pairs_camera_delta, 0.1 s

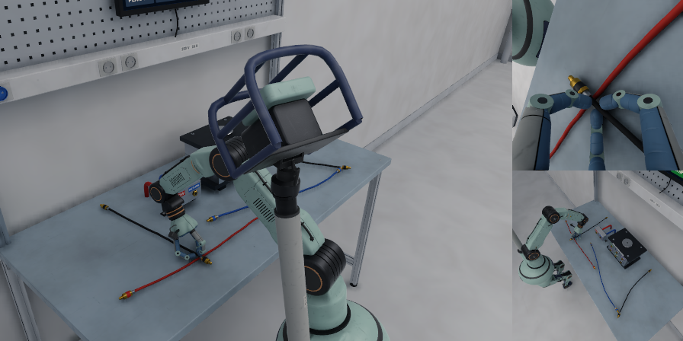R -196 288 1477, 42 90 13, -68 22 70, 13, tips 0 -18 132, 12 5 132, -11 5 132. Base. Camera 1009, 4 -86 -51

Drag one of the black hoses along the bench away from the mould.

position x=+1 y=+4 z=+2 rotation rx=-0.1 ry=+0.2 rz=-0.2 grip=-13 thumb thumb_x=+0 thumb_y=-1 thumb_z=+0 index index_x=-4 index_y=-1 index_z=+0 middle middle_x=+5 middle_y=-1 middle_z=+0
